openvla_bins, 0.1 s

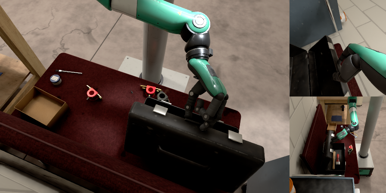R 152 66 556, -33 89 33, 52 46 -72, 23, tips 21 28 154, 22 90 155, 9 54 92. Camera 844, 2 -48 -88

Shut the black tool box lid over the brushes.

132 121 139 122 129 118 45 128 128 128 128 128 128 128 128 128
